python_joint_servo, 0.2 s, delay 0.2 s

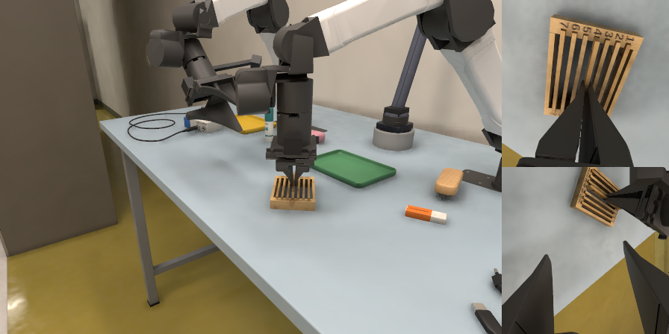R joints 13 30 76 66 49 20, 416 -94 979, -3 67 -74, 9 74 66, 75. L joints 29 39 71 70 90 74, 409 54 885, -1 0 -100, -71 71 0, 3. Camera 826 494 1159, -54 -75 -38, -80 59 -3
right.servo_j([0.220, 0.523, 1.322, 1.144, 0.853, 0.354])
right.gripper.move(0.075)
left.servo_j([0.511, 0.687, 1.243, 1.216, 1.563, 1.297])
left.gripper.move(0.003)

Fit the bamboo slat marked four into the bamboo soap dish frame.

left.servo_j([0.511, 0.689, 1.247, 1.211, 1.563, 1.291])
left.gripper.move(0.000)
